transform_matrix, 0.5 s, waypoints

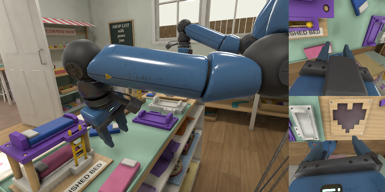R 539 -271 171, 1 1 -100, 24 -97 0, 94. L 504 318 96, 10 -36 -93, -10 -93 35, 47. Camera 220 589 329, 53 -78 -32, -83 -55 -5
right matrix: 0.970 0.242 0.007 0.539 0.241 -0.970 0.006 -0.271 0.008 -0.004 -1.000 0.171; gripper: 0.094
left matrix: 0.990 -0.097 0.104 0.504 -0.054 -0.933 -0.357 0.318 0.132 0.348 -0.928 0.096; gripper: 0.047

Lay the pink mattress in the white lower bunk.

right matrix: 0.970 0.242 0.008 0.539 0.241 -0.970 0.005 -0.271 0.009 -0.003 -1.000 0.171
left matrix: 0.754 -0.644 0.128 0.483 -0.536 -0.716 -0.447 0.336 0.379 0.269 -0.885 0.090
